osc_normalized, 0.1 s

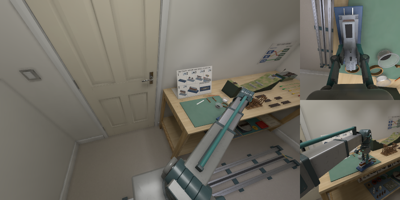R 386 -637 63, 0 0 -100, 97 23 0, 26. Base. Camera 34 150 756, 69 -18 -70, -25 -97 0

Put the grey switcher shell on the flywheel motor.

[0.000, 0.000, 0.000, 0.000, 0.000, 0.000, 0.19, 0.000, 0.000, 0.000]
